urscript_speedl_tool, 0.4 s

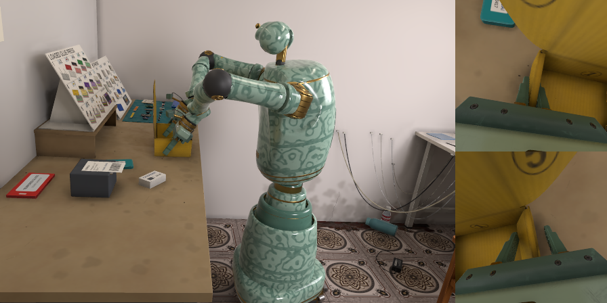R -230 491 1586, -57 81 -9, -16 0 99, 53. L -196 505 1378, -56 83 -9, -17 0 99, 10. Base. Camera 528, 3 33 94, 100 -9 0

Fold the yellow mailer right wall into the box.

speedl(in_tool([-0.001, 0.007, 0.001, -0.01, 0.00, 0.00]), a=5) # right
rq_move(254) # right
speedl(in_tool([0.000, 0.000, 0.000, 0.00, 0.00, 0.00]), a=5) # left
rq_move(235) # left
set_base([0.000, 0.000, 0.000])
